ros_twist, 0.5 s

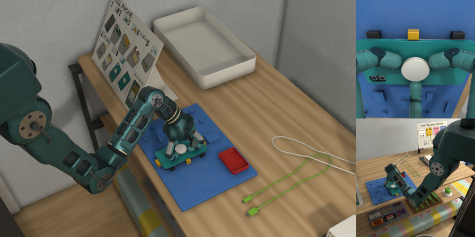R 471 -134 27, 0 0 -100, -48 88 0, 42, tips 0 -30 136, 25 14 136, -25 14 136. Base. Camera -262 -603 1041, 60 38 -70, 49 -87 -5

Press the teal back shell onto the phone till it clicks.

twist: {linear: {x: 0.000, y: 0.000, z: 0.017}, angular: {x: 0.00, y: 0.00, z: 0.00}}
gripper: {position: 0.047}
thumb: {thumb_x: 0.000, thumb_y: 0.000, thumb_z: 0.002}
index: {index_x: 0.001, index_y: 0.000, index_z: 0.002}
middle: {middle_x: 0.001, middle_y: 0.000, middle_z: 0.002}
cmd_vel: {linear: {x: 0.000, y: 0.000}, angular: {z: 0.000}}
